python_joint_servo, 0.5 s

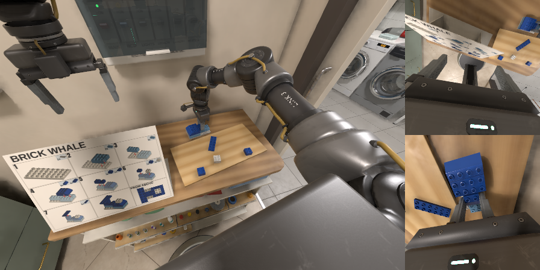R joints 97 17 -125 62 -63 21 -132, 649 -257 47, 0 0 -100, 100 -1 0, 30. L joints 155 0 -146 96 -27 60 -172, 497 101 402, 0 0 -100, 0 -100 0, 110. Torso joints 745. Head -24 48. Camera 122 -32 600, 61 -27 -74, -41 -91 0
right.servo_j([1.688, 0.296, -2.186, 1.074, -1.093, 0.366, -2.301])
right.gripper.move(0.030)
left.servo_j([2.713, -0.008, -2.555, 1.673, -0.469, 1.054, -3.009])
left.gripper.move(0.110)
torso.move(0.745)
head.move(-0.419, 0.833)

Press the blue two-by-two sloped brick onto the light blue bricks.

right.servo_j([1.666, 0.286, -2.194, 1.047, -1.079, 0.368, -2.309])
right.gripper.move(0.019)
left.servo_j([2.708, -0.012, -2.557, 1.666, -0.469, 1.057, -3.012])
